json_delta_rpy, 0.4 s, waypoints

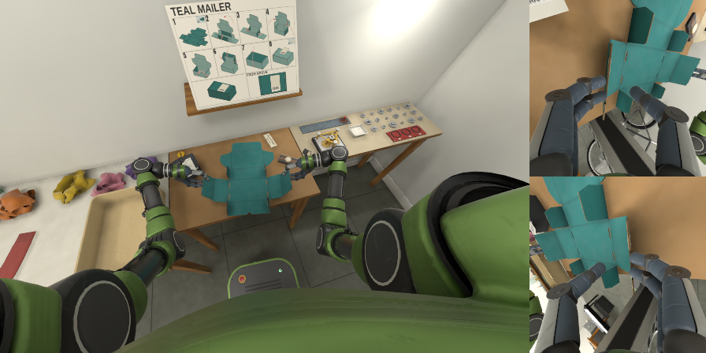R 520 -216 119, 10 58 -81, -15 -80 -58, 33, tips 0 -26 145, 12 25 146, -12 23 146. L 566 199 117, -2 -59 -81, -3 -81 59, 33, tips 0 26 146, 12 -25 147, -12 -23 146. Base. Camera 101 -13 851, 51 -10 -86, -19 -98 0

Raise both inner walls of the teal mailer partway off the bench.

{"right": {"position": {"x": 5.2, "y": 57.1, "z": 38.0}, "rotation": {"roll": 0.2, "pitch": 0.0, "yaw": 0.0}, "thumb": {"thumb_x": 0.0, "thumb_y": -0.2, "thumb_z": 0.1}, "index": {"index_x": 0.0, "index_y": -0.5, "index_z": 0.0}, "middle": {"middle_x": 0.0, "middle_y": -1.7, "middle_z": -0.1}}, "left": {"position": {"x": -6.6, "y": -58.2, "z": 38.4}, "rotation": {"roll": -0.1, "pitch": 0.0, "yaw": 0.0}, "thumb": {"thumb_x": 0.0, "thumb_y": 0.2, "thumb_z": 0.0}, "index": {"index_x": 0.0, "index_y": 0.6, "index_z": 0.3}, "middle": {"middle_x": 0.0, "middle_y": -0.6, "middle_z": -0.2}}, "base": {"forward": -0.1, "left": 0.0, "turn_left": 0.0}}
